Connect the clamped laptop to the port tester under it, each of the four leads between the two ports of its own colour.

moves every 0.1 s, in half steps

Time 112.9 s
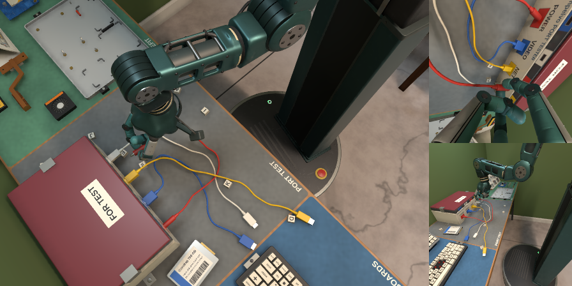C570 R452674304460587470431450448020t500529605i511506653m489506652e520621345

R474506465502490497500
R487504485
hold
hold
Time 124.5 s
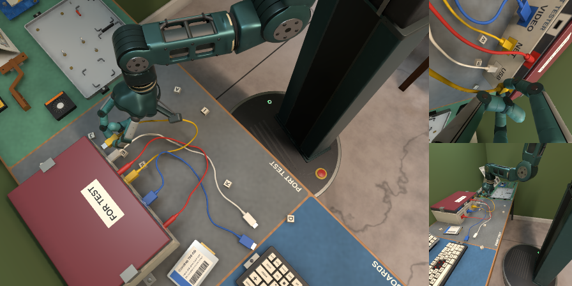C570 R437676313446569451449427454023t500529607i513508651m487507650e523623352

hold
R496500495499500502500
R491500488
R490500487
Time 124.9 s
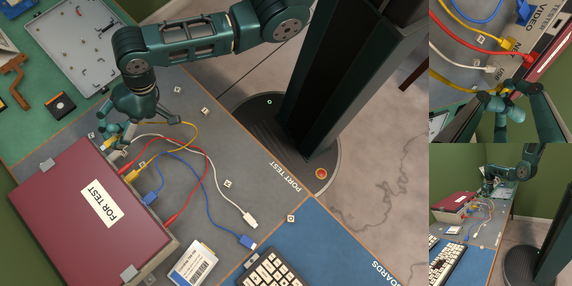C570 R436676312446568450450427454023t500529607i513508651m487507650e522622351

R490500493
R492498497
R494498501
R492500501
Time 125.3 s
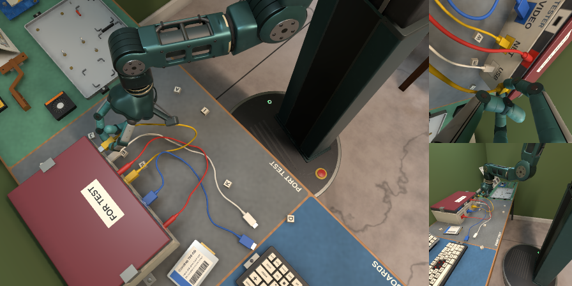C570 R435676311446568450450427454023t500529607i513507651m487507650e521622351

R492500501
R492500497
R492500491
R490500490
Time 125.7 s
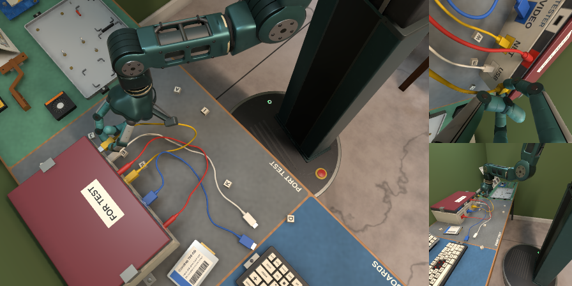C570 R435676311446568451450427454023t500529607i513507650m487508650e520622351

R488500489
R488500489
hold
hold
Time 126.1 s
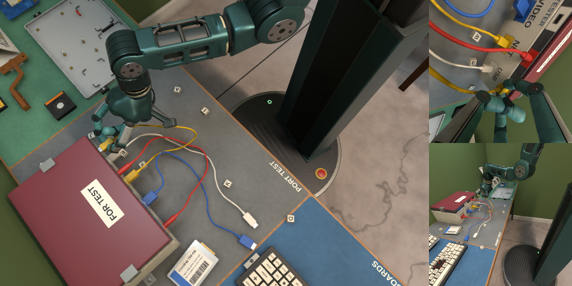C570 R434676310446568451449427454023t500529607i513507650m487508650e519622350

hold
R489500492
R486500489
R484500488
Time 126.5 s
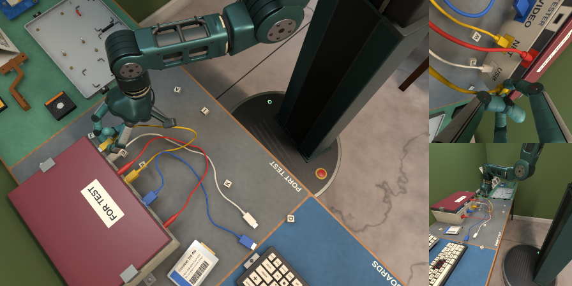C570 R434676310446568451449427454023t500529607i512507650m487508650e519622350

R484500488
R483500487
hold
R483500487
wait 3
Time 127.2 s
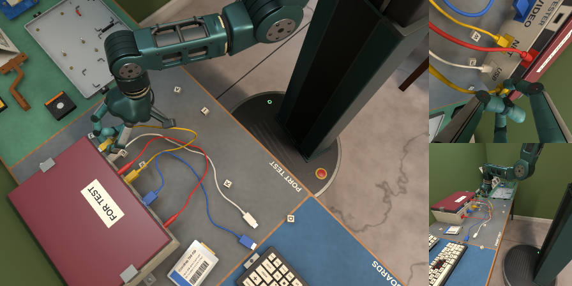C570 R434676310446568451449427454023t500529607i512507650m487508650e518621350

R483500487
R481500485
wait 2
R479500484
hold
R478500483
hold
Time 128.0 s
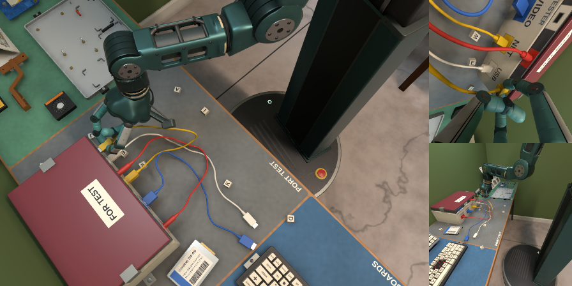C570 R434676310446569451449427454023t500529607i513507650m487508649e518621350

hold
hold
R478500483
R476500482
hold
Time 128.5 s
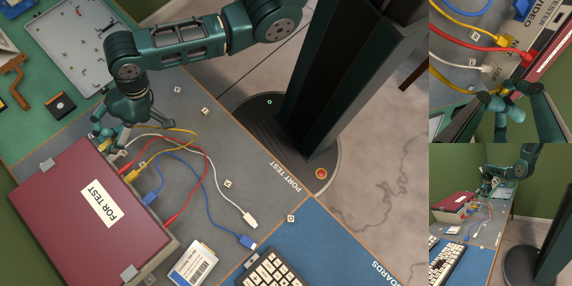C570 R434676310447569451449427454023t500529607i513507650m487508649e517621349

hold
R487504490494500508500
R498504499489500514500
R500506500490500513500
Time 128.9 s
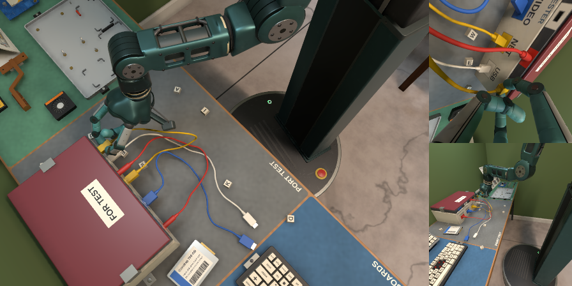C570 R433677309443564448453423457023t500529607i513507650m487508649e521622351

R502506501494500508500
hold
hold
R500504500500500500500
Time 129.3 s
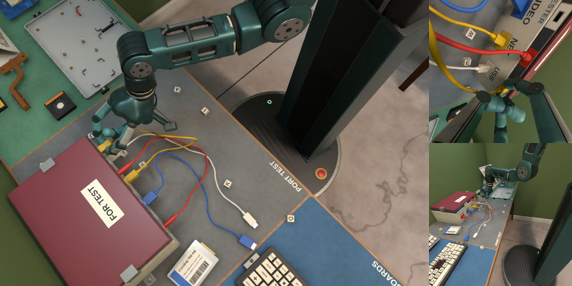C570 R433677309441560446456420459023t500529607i513507650m487508649e523623352

hold
hold
R502502501
R503502502
R505500504
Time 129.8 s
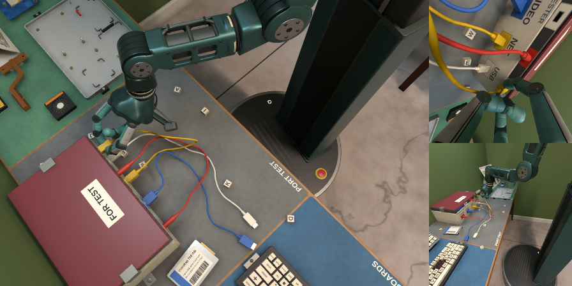C570 R433677309441560446456420459023t500529607i513507650m487508650e523623352

hold
hold
hold
hold
Ri493496495m507496495
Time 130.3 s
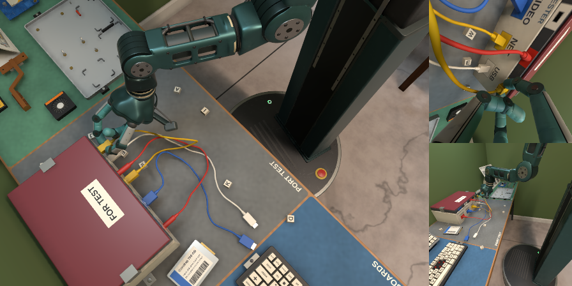C570 R433677310441560446456420459023t500529607i513507650m487508650e523623352

Ri513508498m487507498
Ri512507497m488507497
Ri512507497m488507497
Ri507504502m493504502
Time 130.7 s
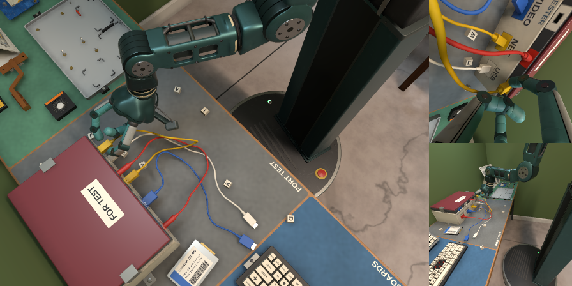C570 R434677310441560446456420459039t500529607i523514647m476514647e524623352

Ri500500504m500500504
Ri497498505m503498505
hold
Rm503498502
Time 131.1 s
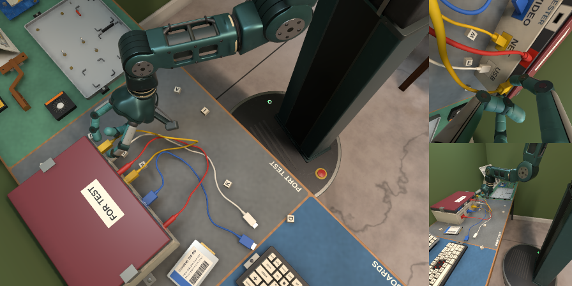C570 R434677310441560446456420459040t500529607i524514652m476514652e524623352

hold
hold
R515482504499496502500
R532462504498488503500
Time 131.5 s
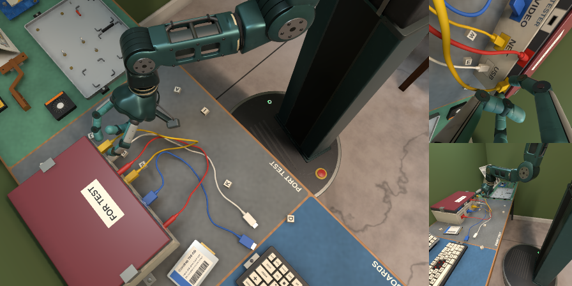C570 R436674310442559445457419459038t500529607i523513652m478513653e525623352

R561456496497470500500
R586458480500452500500
R598472467501440498500
R600486458504434498500
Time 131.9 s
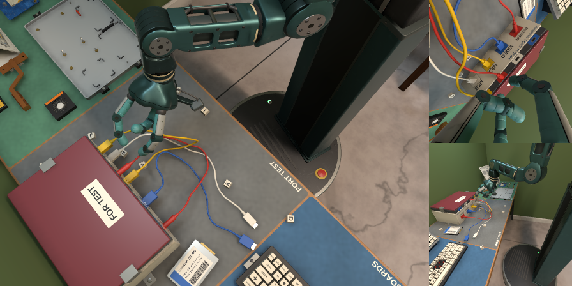C570 R455667305465560428474420446037t500529607i523513652m478513653e533624355

R598496451505432496500
R596500447505432496500
R595504444506432499500
R594508443506432499500
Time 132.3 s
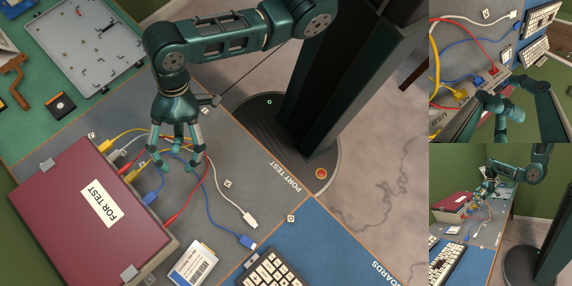C570 R474667295499563422500422437037t500529607i523513652m478513653e535624354

R594516443506432499500
R592526442506432502500
R591544444506434502500
R583562447504442501500
